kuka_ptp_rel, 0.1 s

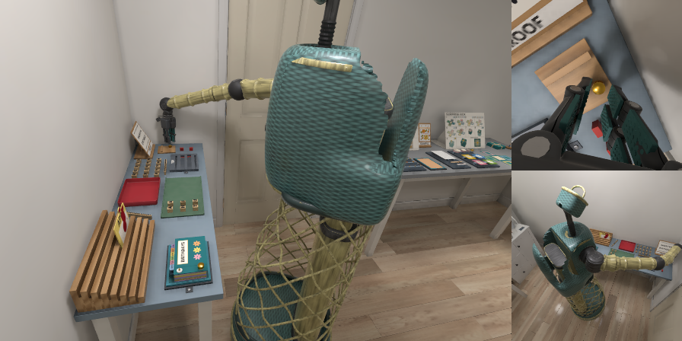R joints 75 35 85 42 -87 -71 -158, 958 -463 866, 0 1 -100, -26 -97 -1, 26. Torso joints 825. Base. Camera -16 912 1596, 23 -84 -50, -95 -30 8

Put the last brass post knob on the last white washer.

PTP_REL {A1 -0.19, A2 -0.31, A3 -0.04, A4 -0.71, A5 0.17, A6 0.17, A7 -0.42}
